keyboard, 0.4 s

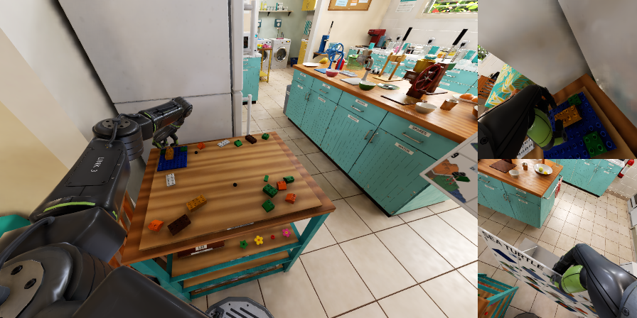R 640 73 133, -35 91 23, 93 32 18, 0, tips 15 40 124, 20 53 126, 4 53 125, -12 51 121, -27 51 109. L -333 456 594, -2 100 1, 96 1 28, 14, tips 17 -27 105, 18 -67 106, 6 -44 66, -10 -42 58, -22 -41 52. Base. Head 24 41. Camera 1362, 0 66 75, 100 0 0

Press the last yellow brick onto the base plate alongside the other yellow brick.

R> w1 L> d28 r11 s29 e11 z2 index -1 -1 0 middle 0 0 5 ring 1 2 5 little 1 1 4
